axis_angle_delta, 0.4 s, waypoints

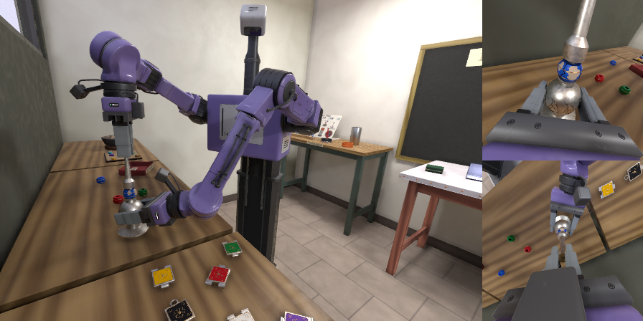R 586 -74 218, 1 0 -100, 76 65 1, 14. L 587 -78 55, 30 -92 -26, -95 -31 0, 59. Base. Camera 913 399 343, -86 -43 -26, -46 89 4

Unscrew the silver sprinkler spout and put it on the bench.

right position: 0.0 0.0 0.3; rotation: -0.01 0.00 1.00 60.0; gripper: 0.0
left position: 0.0 0.1 -0.1; gripper: 4.9
base: 0.0 0.0 0.0
